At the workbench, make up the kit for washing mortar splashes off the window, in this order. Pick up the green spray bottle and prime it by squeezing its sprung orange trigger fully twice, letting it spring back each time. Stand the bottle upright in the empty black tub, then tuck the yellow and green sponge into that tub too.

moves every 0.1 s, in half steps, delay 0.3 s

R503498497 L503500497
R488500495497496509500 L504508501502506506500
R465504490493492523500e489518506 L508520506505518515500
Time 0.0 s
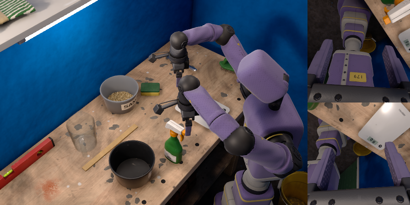C546 R518739507500600500490500599068e565706535 L523734443500600500490500599068e557697399

R454506487489488531500 L509528510507526521500
R450506487490486533500 L509530510509526520500
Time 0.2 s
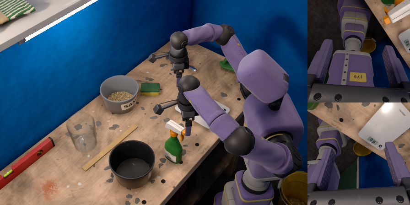C546 R517739507499600500489500599068e565706535 L523734443499600500490500600068e557697399

R449504485490486535500 L511530509509526520500
R449504485488486535500 L511528509507526521500
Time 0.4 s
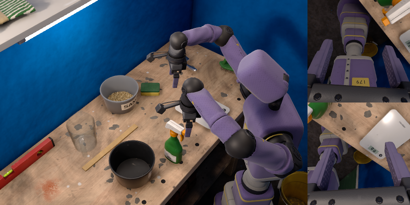C546 R512740506489599496486502599068e564708535 L524737444492600502499498600068e557697397

R450504487488486535500 L510528511507526521500
R450504487488488535500 L510528511509526520500
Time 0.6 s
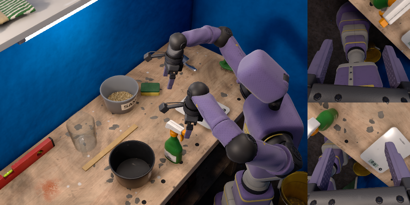C546 R506741505477597491480504598068e564710536 L524741445485599506509495599068e558698394

R449502485488488535500 L510528511508526518500
R451502484488486535500 L510528511506526519500
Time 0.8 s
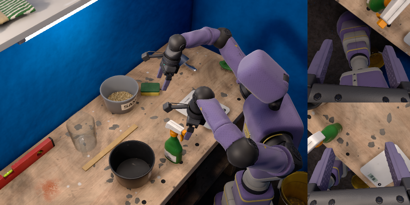C546 R501742503466593485474506596068e564712538 L525744447478597511520494598068e558699391

R451500486488486535500 L512528511507526521500e500510485
R451500486488488535500 L512528511509528520500e500512485
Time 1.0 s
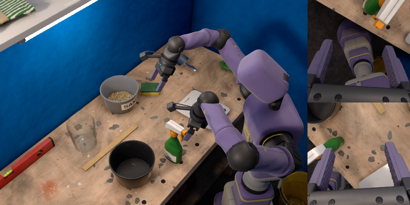C546 R495742502455587479469506595068e563715539 L526747448471594516530493595068e558700388

R453500486488488535500 L512528511509528520500
R453500486488486533500 L512528511507526521500
